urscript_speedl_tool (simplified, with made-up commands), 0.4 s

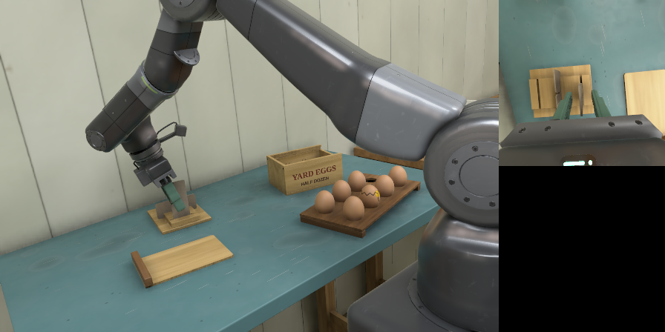R -208 347 874, 28 95 14, 44 0 -90, 37. Base. Camera 405, -3 30 95, 99 11 0

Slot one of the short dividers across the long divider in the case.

speedl(in_tool([0.027, 0.001, -0.014, -0.01, -1.28, -0.01]), a=5)
rq_move(169)
set_base([0.000, 0.000, 0.000])
